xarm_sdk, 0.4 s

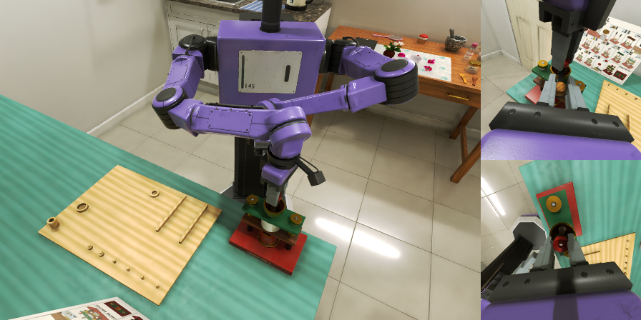R 546 0 1020, 0 0 -100, 82 -57 0, 28. L 476 -1 1015, 94 1 -34, 1 -100 0, 22. Base. Camera 978 -98 1553, -72 1 -69, 0 100 2
right.set_servo_cartesian([545.7, -0.1, 1019.6, 179.9, 0.0, 55.4])
right.set_gripper_position(257)
left.set_servo_cartesian([476.5, -0.9, 1015.0, 179.5, -69.9, 0.9])
left.set_gripper_position(203)
base.move(0.0, 0.0, 0.0)

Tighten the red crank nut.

right.set_servo_cartesian([546.0, -0.6, 1019.5, 180.1, -0.1, -7.7])
right.set_gripper_position(0)
left.set_servo_cartesian([476.4, -1.1, 1015.0, 179.5, -69.9, 0.9])
left.set_gripper_position(202)
base.move(0.2, 0.1, 0.0)
